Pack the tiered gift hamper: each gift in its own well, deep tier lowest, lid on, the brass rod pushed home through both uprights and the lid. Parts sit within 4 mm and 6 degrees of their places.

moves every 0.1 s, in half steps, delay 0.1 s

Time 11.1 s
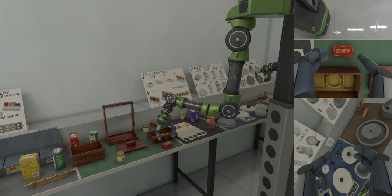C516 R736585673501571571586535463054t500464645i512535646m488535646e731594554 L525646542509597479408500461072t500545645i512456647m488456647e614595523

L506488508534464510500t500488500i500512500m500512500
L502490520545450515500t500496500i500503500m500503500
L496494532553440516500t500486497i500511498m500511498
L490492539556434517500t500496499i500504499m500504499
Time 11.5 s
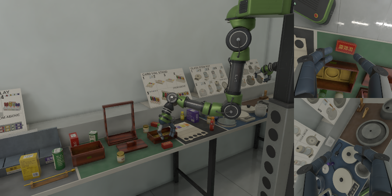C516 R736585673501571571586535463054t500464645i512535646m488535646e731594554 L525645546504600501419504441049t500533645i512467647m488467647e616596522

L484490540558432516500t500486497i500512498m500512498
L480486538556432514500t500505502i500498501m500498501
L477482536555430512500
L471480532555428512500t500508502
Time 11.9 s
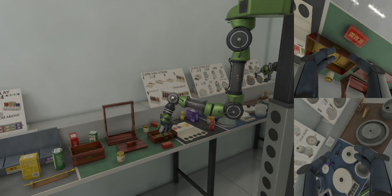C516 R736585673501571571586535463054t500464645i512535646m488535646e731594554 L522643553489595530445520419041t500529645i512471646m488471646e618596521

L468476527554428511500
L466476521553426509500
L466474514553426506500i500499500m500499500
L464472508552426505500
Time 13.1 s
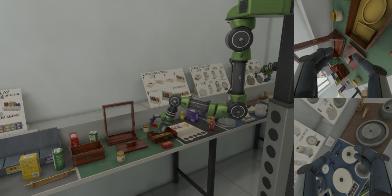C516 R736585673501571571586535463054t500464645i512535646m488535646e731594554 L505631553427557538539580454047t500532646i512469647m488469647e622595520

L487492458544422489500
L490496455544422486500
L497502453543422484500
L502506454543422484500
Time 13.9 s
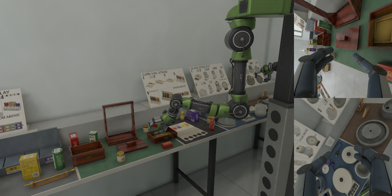C516 R736585673501571571586535463054t500464645i512535646m488535646e731594554 L505632539421561497556574537047t500532646i512469647m488469647e624595520

L535522466540422474500
L540524470541424471500
L544524476540424470500
L549526483539424468500
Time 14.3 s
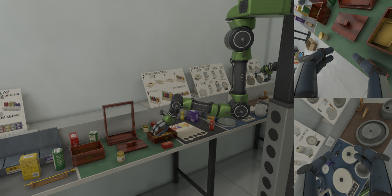C516 R736585673501571571586535463054t500464645i512535646m488535646e731594554 L511636534436574482542554573047t500532646i512469647m488469647e625595521

L554526489539426465500
L558524496539426465500
L561522503540428462500
L563520509538428461500
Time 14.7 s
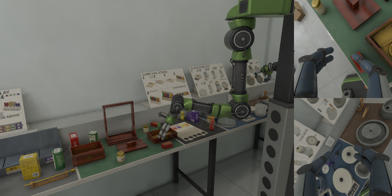C516 R736585673501571571586535463054t500464645i512535646m488535646e731594554 L520641533459588478515531594047t500532646i512469647m488469647e626595521

L563518517539430458500
L565514523538430456500
L565510530538432453500
L564508535537434455500
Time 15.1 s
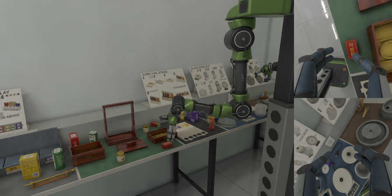C516 R736585673501571571586535463054t500464645i512535646m488535646e731594554 L531644537487598488482510598047t500532646i512469647m488469647e627595521

L557506536534442459500
L547506533529452465500
L531504522520468476500
hold
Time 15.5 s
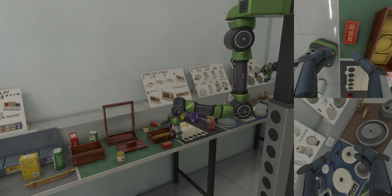C516 R736585673501571571586535463054t500464645i512535646m488535646e731594554 L539645543508600504456500590047t500532646i512469647m488469647e628595521

hold
hold
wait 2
L490494497498502504500
L477490495495504511500
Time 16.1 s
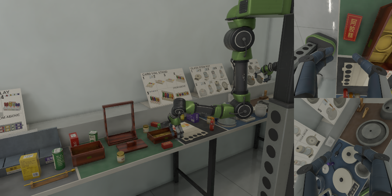C516 R736585673501571571586535463054t500464645i512535646m488535646e731594554 L540645543510599506454499589047t500532646i512469647m488469647e628595521

L454492491491508519500
L438498488487510526500
L433514488486510529500
L441526490488508528500
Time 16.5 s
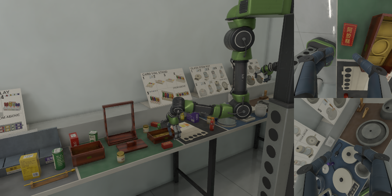C516 R736585673501571571586535463054t500464645i512535646m488535646e731594554 L533644542501600501457500590047t500532646i512469647m488469647e625595521

L460540492491506521500
L477548495
L490550497
L496546498
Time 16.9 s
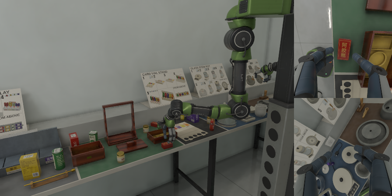C516 R736585673501571571586535463054t500464645i512535646m488535646e731594554 L526650541490599495460500592047t500532646i512469647m488469647e624595521

L499532498
L499518498
hold
hold
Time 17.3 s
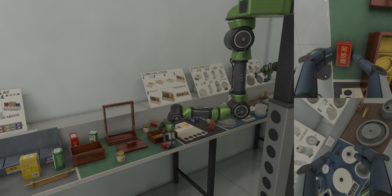C516 R736585673501571571586535463054t500464645i512535646m488535646e731594554 L526656541490599495460500592047t500532646i512469647m488469647e624595521

hold
Lt500495500i500504500m500504500
Li500505500m500505500
Lt500495500i500505500m500505500
Lt500495500i500505500m500505500
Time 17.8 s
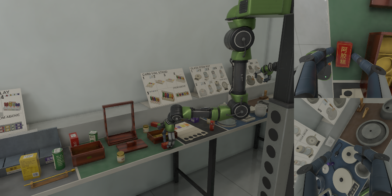C516 R736585673501571571586535463054t500464645i512535646m488535646e731594554 L526656541490599495460500592039t500528646i512472647m488472647e624595521

Lt500495500i500505500m500505500
Lt500494500i500505500m500505500
Lt500498500i500501500m500501500
Lt500493497i500505498m500505498
Lt500486495i500510497m500510497
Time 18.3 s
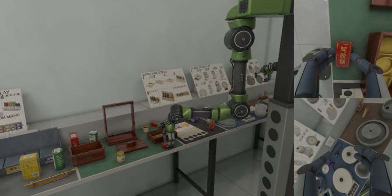C516 R736585673501571571586535463054t500464645i512535646m488535646e731594554 L526656541490599495460500592033t500525646i512475647m488475647e624595521

Lt500483494i500513496m500513496
L500496497
L500482497498504501500i500513496m500514496
L500464500497510502500
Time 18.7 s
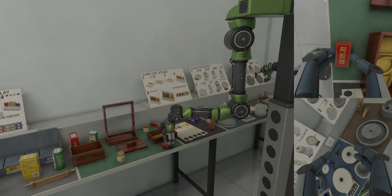C516 R736585673501571571586535463054t500464645i512535646m488535646e731594554 L526656541490599495461500592031t500523645i512476647m488476647e624595521

L498448504491528504500
L496436508486548505500
L490432517483566507500
L484430529479578508500
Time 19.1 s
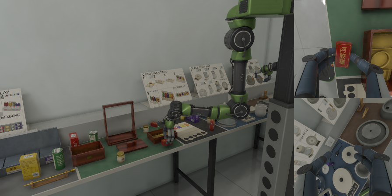C516 R736585673501571571586535463054t500464645i512535646m488535646e731594554 L525648541486599492476504597031t500523645i512476646m488476647e622595521

L477436541479582508500
L471442550477584509500
L467454557477586509500
L463464563477586509500
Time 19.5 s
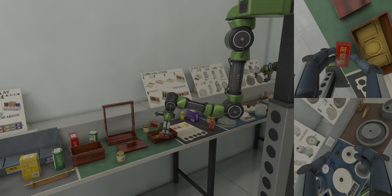C516 R736585673501571571586535463054t500464645i512535646m488535646e731594554 L521638548477597488519517597031t500523645i512476646m488476647e613595522

L461476567477586506500
L461488569477584506500
L461506567479584508500
L467520560479582508500
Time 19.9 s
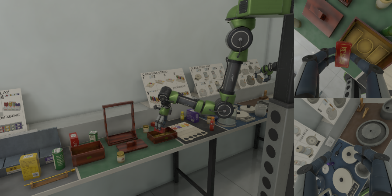C516 R736585673501571571586535463054t500464645i512535646m488535646e731594554 L514635558468594489559530575031t500523645i512476646m488476647e602594527

L475530544481570508500
L485530528485554506500
L493522515491534504500
hold
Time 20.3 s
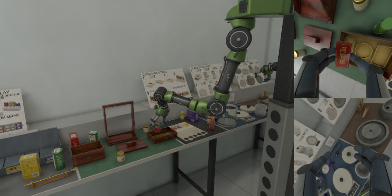C516 R736585673501571571586535463054t500464645i512535646m488535646e731594554 L510639565460592492580539545031t500523645i512476646m488476647e597593530

hold
hold
hold
hold
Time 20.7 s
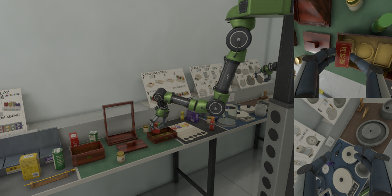C516 R736585673501571571586535463054t500464645i512535646m488535646e731594554 L510640566460591493582539540031t500523645i512476646m488476647e597593530

L502514496510500503500
L503530493517500507500
L504542492520500508500
L505544494519500509500
L502538496
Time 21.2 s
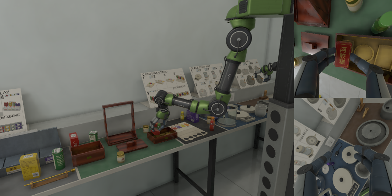C516 R736585673501571571586535463054t500464645i512535646m488535646e731594554 L510645565457590500581539543031t500523645i512476646m488476647e601594528

L502530496
L501520494504500499500
L501514492502500496500
L500512493497502492500
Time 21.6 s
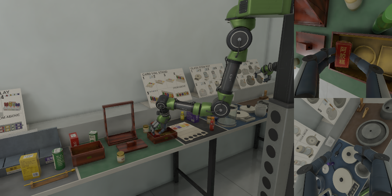C516 R736585673501571571586535463054t500464645i512535646m488535646e731594554 L510650565455589504581538545031t500523645i512476646m488476647e602594527

L496510498491502487500
L495510503487500485500
L496510505486500483500
L498506504489500488500
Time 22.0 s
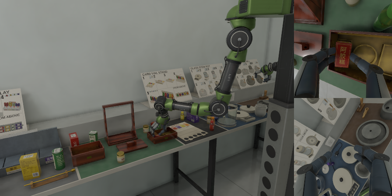C516 R736585673501571571586535463054t500464645i512535646m488535646e731594554 L509652565461592500583535543031t500523645i512476646m488476647e597593529

hold
hold
hold
hold
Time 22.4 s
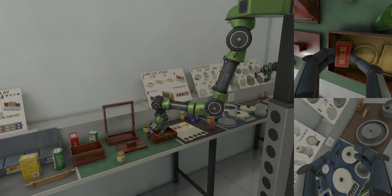C516 R736585673501571571586535463054t500464645i512535646m488535646e731594554 L509652565465594497585533542030t500523645i512476646m488476646e595592530

hold
Lt500492498i500507498m500507498
Lt500501500i500501500m500501500
Lt500502500i500499500m500498500
Lt500503500i500497500m500497500
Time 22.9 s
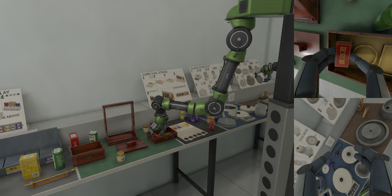C516 R736585673501571571586535463054t500464645i512535646m488535646e731594554 L509652565465594497585533542033t500525645i512474647m488475647e595592530

Lt500502500m500497500
Li500498500
L499500498m500497500
Li500501500
L499492498i500501500
L499480498m500497501
